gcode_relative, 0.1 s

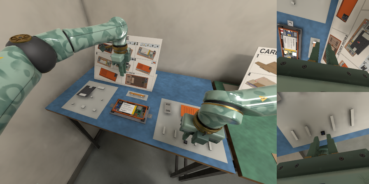R 342 -166 48, 1 0 -100, -25 -97 0, 22. L 629 157 126, -1 1 -100, 98 -18 -1, 19. Base. Head 8 46. Camera 174 11 455, 69 9 -72, 13 -99 0

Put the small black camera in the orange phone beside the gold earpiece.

T1 G91 G1 X0.9 Y-0.8 Z-6.5
